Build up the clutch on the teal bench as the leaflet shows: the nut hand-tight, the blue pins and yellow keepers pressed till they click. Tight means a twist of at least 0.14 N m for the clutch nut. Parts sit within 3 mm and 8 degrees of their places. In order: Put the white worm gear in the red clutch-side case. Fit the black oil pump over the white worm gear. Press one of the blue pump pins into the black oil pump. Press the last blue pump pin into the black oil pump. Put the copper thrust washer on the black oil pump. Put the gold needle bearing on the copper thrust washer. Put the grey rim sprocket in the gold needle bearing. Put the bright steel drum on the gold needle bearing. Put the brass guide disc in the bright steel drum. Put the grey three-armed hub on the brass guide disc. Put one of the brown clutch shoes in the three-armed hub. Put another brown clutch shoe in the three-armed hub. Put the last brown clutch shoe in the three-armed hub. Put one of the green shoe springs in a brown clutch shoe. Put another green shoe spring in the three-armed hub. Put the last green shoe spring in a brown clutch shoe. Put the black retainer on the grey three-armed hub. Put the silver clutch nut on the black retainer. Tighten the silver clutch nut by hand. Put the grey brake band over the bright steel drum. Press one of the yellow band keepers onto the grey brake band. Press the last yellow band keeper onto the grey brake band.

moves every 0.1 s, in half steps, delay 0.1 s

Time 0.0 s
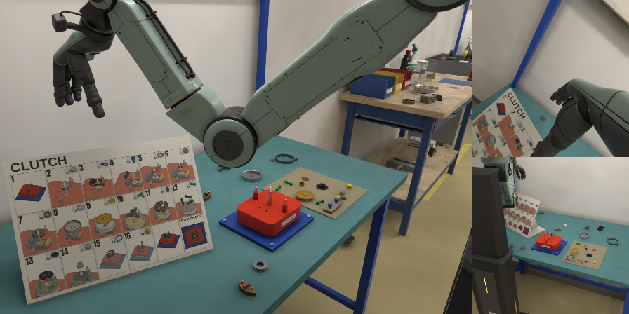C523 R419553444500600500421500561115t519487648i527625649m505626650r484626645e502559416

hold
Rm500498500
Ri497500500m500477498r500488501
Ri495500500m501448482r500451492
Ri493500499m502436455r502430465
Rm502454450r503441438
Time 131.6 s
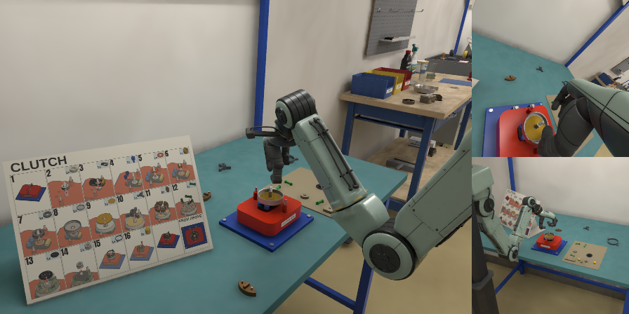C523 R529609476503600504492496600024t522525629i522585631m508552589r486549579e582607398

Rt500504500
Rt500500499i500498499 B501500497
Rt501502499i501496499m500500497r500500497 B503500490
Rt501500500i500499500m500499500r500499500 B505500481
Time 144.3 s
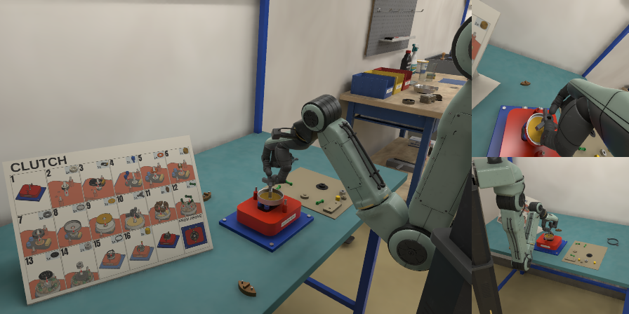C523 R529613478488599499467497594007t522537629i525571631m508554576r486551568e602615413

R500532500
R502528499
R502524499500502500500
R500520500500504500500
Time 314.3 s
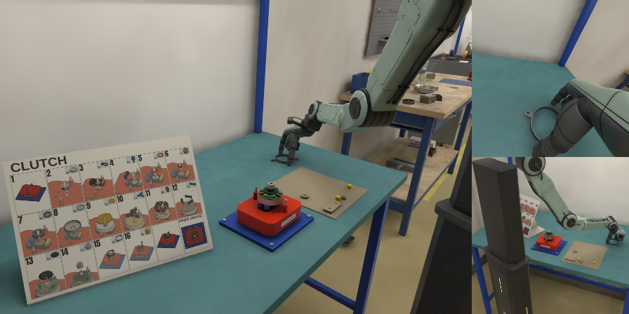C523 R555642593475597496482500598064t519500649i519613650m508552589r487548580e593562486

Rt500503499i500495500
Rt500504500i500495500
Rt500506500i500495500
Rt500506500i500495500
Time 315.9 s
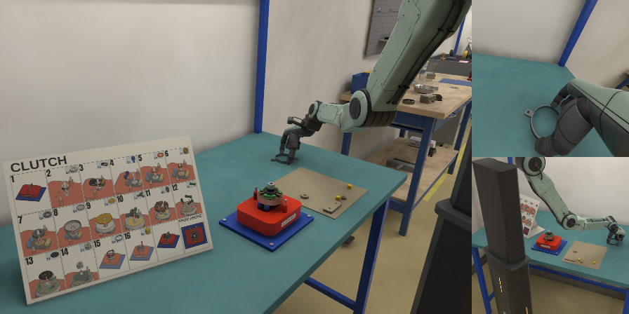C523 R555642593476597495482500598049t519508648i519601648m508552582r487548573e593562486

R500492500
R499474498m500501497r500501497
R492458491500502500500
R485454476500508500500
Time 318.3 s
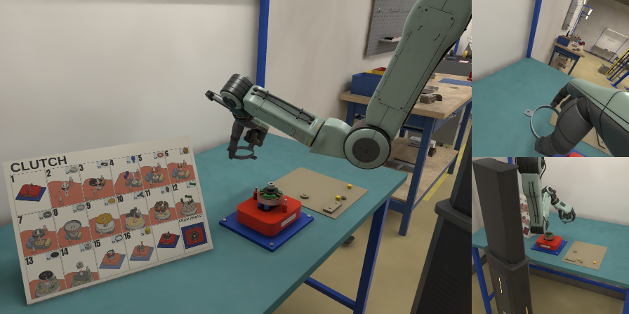C523 R509606517482597517566499575050t520509649i520601648m508554575r486552568e578572447

R499500498
hold
hold
B497500500
B488500500
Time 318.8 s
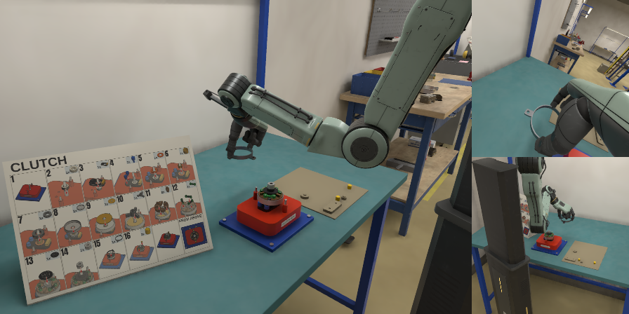C523 R508606517482597516565500576050t520509649i520601648m508554575r486552568e578572447

B476500500
B464500500
B455500500
B450500500
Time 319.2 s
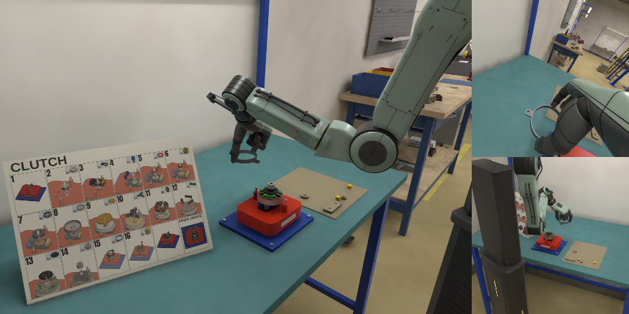C523 R514606506482597516565500576050t520509649i520601648m508554575r486552568e585572434

B448500500
B449500500
B455500500
B463500500
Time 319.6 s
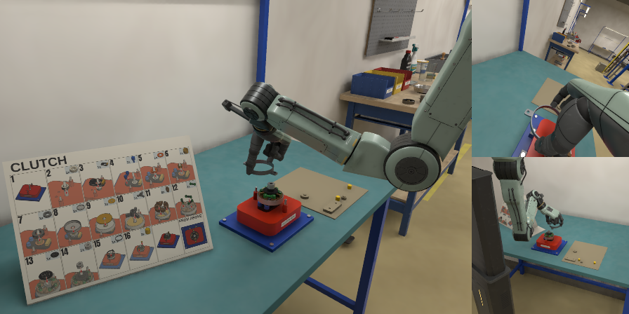C523 R524606486482597516565500576050t520509649i520601648m508554575r486552568e595572414

B473500500
B485500500
hold
hold
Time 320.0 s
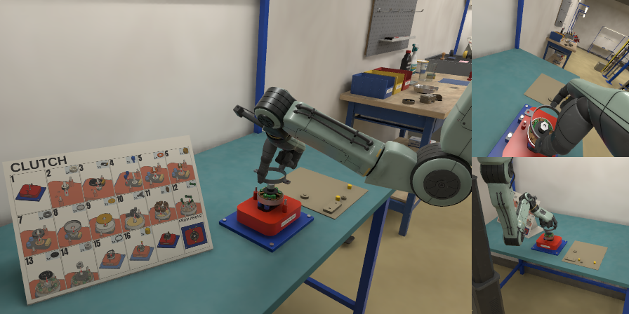C523 R529605476481597516565500576050t520509649i520601648m508554575r486552568e599572407

hold
hold
hold
hold
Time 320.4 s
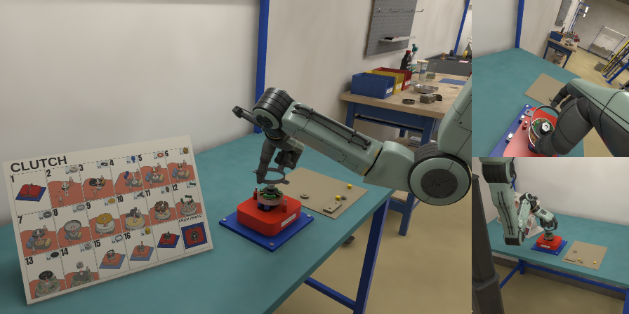C523 R529606477482597516565500576050t520509649i520601648m508554575r486552568e599572408

hold
hold
hold
hold
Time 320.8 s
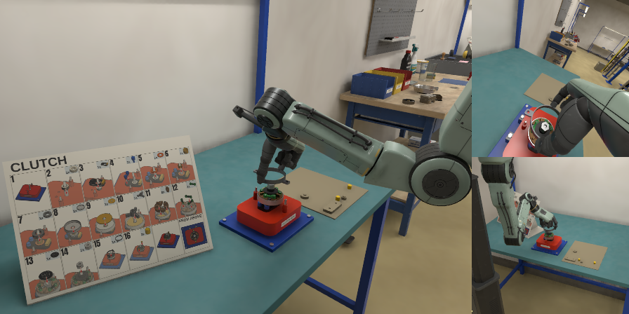C523 R529606477482597516565500576050t520509649i520601648m508554575r486552568e599572408

R503506500
R504514502
R503518500501502502500
R501516502
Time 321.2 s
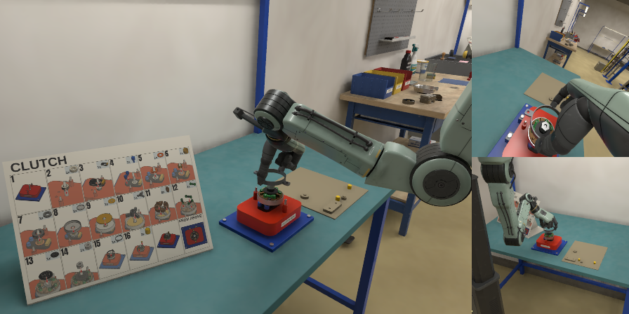C523 R529608477481597516566500576050t520509649i520601648m508554575r486552568e600572407

R500510500500500500500
hold
hold
hold
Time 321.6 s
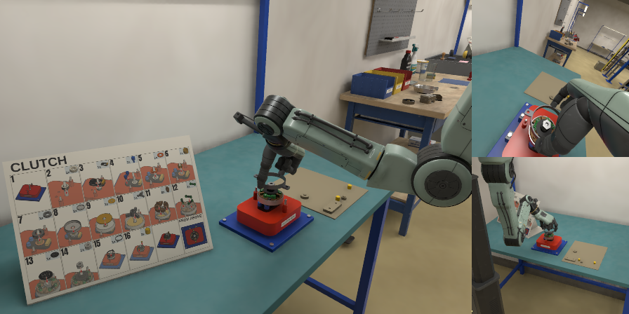C523 R529610477481597516566500575050t520509649i520601648m508554575r486552568e600572407

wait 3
R500506497498502501500
R500516494
R502530496
R500538497500502500500
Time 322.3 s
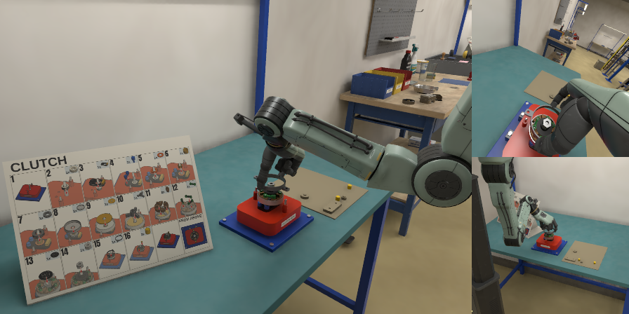C523 R529612477481597516566501575050t520509649i520601648m508554575r486552568e601572407

R500532500
R500524500
R500522500
R500520500
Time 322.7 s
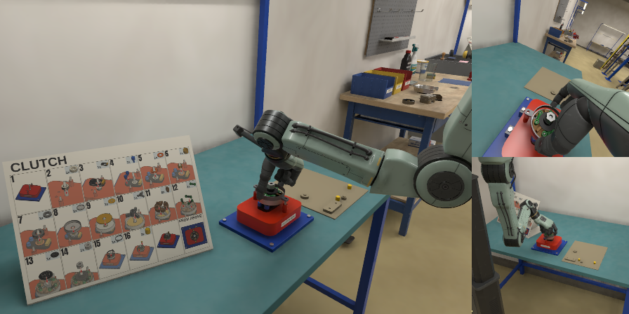C523 R529619477481597516567501574050t519508649i520601648m508554575r486552568e601572407

hold
R500502500
R500500500
hold
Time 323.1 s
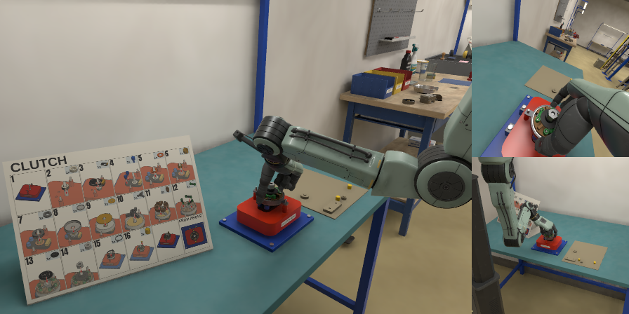C523 R529622477481597516567501574050t520508649i520601648m508554575r486552568e601572407

Rt501511500i500489500
Rt500504500i500496500
Rt500499500i500500501
Ri501501501
hold
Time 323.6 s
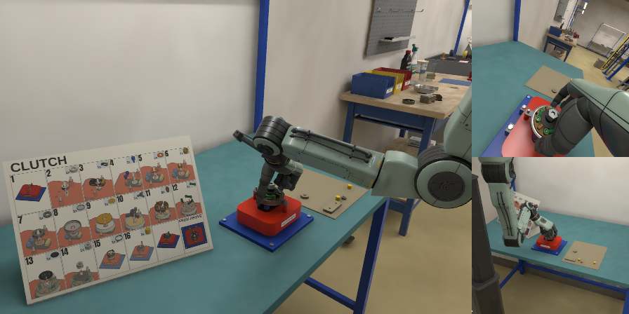C523 R529621477481597516567501574052t519507649i520602648m508554575r486552568e601572407

Rt500499500i500501501
Rt500497500i500503501
Rt500495500i500505501m500499504r500499503
Rt500498500i500503500m500498508r500499506
Rm500499510r500499506
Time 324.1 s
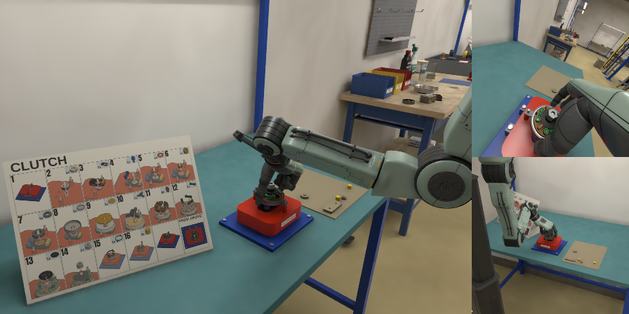C523 R529622477481597516567501574058t520503649i520608650m508553578r486551570e601572407

Rt500501500m500500508r500499506
Rt500501500m500500506r501499505
Rr501498505
Rt500501500
